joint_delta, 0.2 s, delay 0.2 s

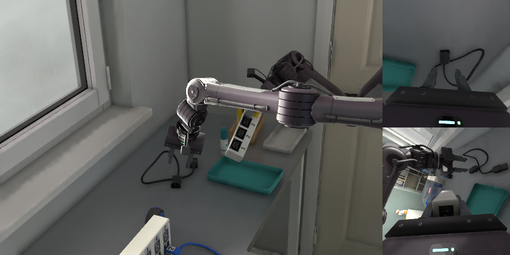R joints 28 17 -10 109 -74 -22 -71, 543 0 977, 43 82 -38, 35 -54 -77, 46. L joints 95 12 -107 41 -60 18 44, 729 103 864, 30 -23 -93, 95 16 26, 44. Torso joints 634. Camera 287 1431 1690, 26 -85 -45, -96 -27 -4

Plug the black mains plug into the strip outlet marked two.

R499500501500501501500490 L474471488448513517488500
